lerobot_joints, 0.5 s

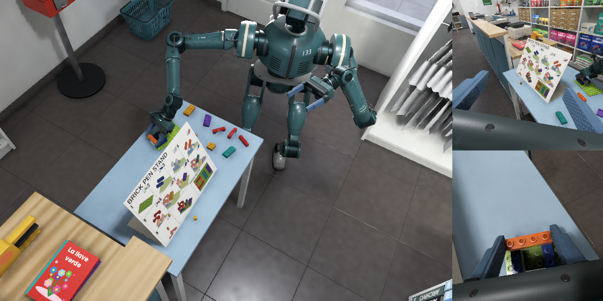R joints 46 84 -63 98 -138 53 70, 489 -570 48, 53 -41 -74, -60 -80 0, 64. L joints 62 28 -26 129 -122 74 7, 446 32 402, 63 -75 -20, -77 -56 -31, 110. Torso joints 319. Base. Camera 1392 -167 1447, -54 -4 -84, -15 99 5
{"right_j1.pos": 46.1, "right_j2.pos": 83.6, "right_j3.pos": -62.6, "right_j4.pos": 97.6, "right_j5.pos": -137.7, "right_j6.pos": 52.8, "right_j7.pos": 70.1, "right_grip.pos": 58, "left_j1.pos": 62.3, "left_j2.pos": 27.7, "left_j3.pos": -26.2, "left_j4.pos": 129.1, "left_j5.pos": -121.9, "left_j6.pos": 74.3, "left_j7.pos": 6.5, "left_grip.pos": 100, "t1.pos": 319.5, "forward.pos": 0.0, "left.pos": 0.0, "turn_left.pos": 0.0}

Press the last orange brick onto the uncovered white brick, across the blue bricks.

{"right_j1.pos": 46.9, "right_j2.pos": 84.1, "right_j3.pos": -61.8, "right_j4.pos": 98.4, "right_j5.pos": -136.4, "right_j6.pos": 54.2, "right_j7.pos": 68.9, "right_grip.pos": 66, "left_j1.pos": 62.3, "left_j2.pos": 27.8, "left_j3.pos": -26.2, "left_j4.pos": 129.2, "left_j5.pos": -121.9, "left_j6.pos": 74.3, "left_j7.pos": 6.5, "left_grip.pos": 100, "t1.pos": 319.6, "forward.pos": -0.1, "left.pos": -0.1, "turn_left.pos": 0.0}
